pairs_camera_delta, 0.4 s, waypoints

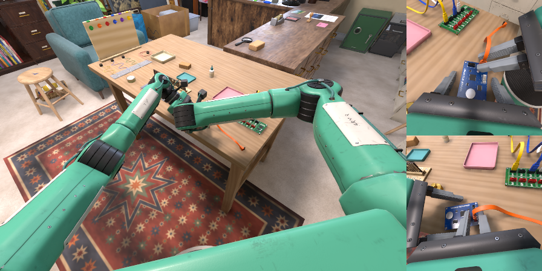R -4 -66 732, 25 -4 97, 94 26 -23, 18. L -35 -75 764, 69 63 35, -34 71 -61, 80. Camera 541, 0 -66 -75

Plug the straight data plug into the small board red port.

R: position x=-6 y=-4 z=-50 rotation rx=+0.5 ry=-0.2 rz=-0.2 | L: position x=-28 y=-33 z=-24 rotation rx=+0.3 ry=-0.8 rz=+0.3 grip=+1
